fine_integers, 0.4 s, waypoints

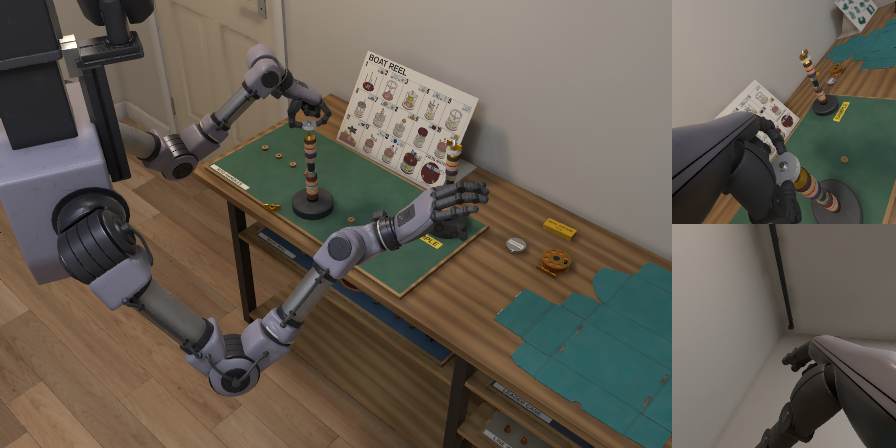R 684 -318 495, 92 -36 -18, 16 -9 98, 96, tips 15 -12 123, 26 105 124, 5 106 125, -16 106 122, -40 102 103. L 607 365 284, 0 -6 -100, -100 7 0, 20, tips 16 -22 108, 23 -70 109, 5 -45 64, -12 -42 57, -28 -39 52. Base. Camera 94 -1194 1369, 26 71 -66, 93 -36 -1
68444,-31793,49513,15323,10226,8750,9600,1504,-1206,12306,2592,10545,12443,500,10635,12531,-1610,10621,12173,-3973,10204,10317,60701,36488,28401,21113,-22642,706,1997,1580,-2211,10793,2298,-6965,10917,500,-4452,6409,-1165,-4181,5712,-2753,-3922,5188,0,0,0

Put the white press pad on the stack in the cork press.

68439,-31798,49513,15323,10225,8751,9600,1499,-1201,12307,2592,10539,12445,500,10631,12533,-1610,10615,12175,-3972,10200,10320,60698,36478,26295,21120,-22642,720,465,1655,-2550,10704,2302,-6641,10805,500,-4460,6411,-1143,-4103,5785,-2712,-3850,5252,5,-2,0
